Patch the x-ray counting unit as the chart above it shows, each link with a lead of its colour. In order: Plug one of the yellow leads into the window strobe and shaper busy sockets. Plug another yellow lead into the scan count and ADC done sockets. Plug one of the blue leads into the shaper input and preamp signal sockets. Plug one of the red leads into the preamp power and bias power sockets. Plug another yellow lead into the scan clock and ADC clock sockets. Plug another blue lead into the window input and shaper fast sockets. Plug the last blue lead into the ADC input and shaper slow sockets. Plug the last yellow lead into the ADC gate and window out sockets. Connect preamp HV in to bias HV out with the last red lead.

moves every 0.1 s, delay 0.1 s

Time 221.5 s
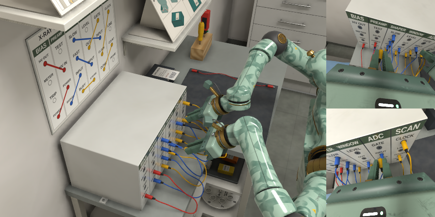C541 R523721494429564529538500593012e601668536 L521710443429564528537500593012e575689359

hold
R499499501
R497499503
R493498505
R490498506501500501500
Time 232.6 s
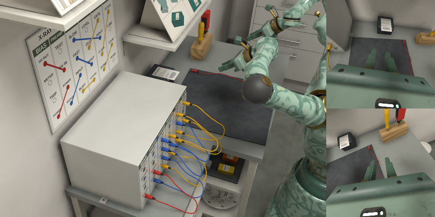C541 R604710627435564541554500584026e690661653 L563709564435564541554500584026e574670474

B502482493
hold
hold
hold
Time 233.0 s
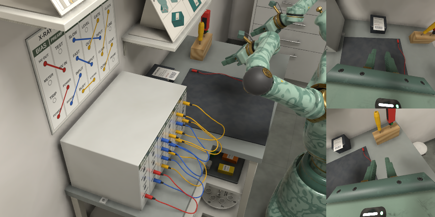C541 R607710632436564542555500584026e694661657 L565709569436564542555500584026e575669479

hold
hold
hold
hold
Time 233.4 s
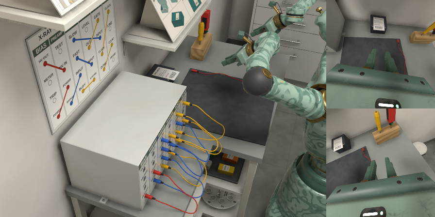C541 R607710632436564542555500584026e694661657 L565709569436564542555500584026e575670479

hold
hold
R502501499499504499500 L499502502
R503503498498508498500 L496506505
R505506497497515496500 L491511510
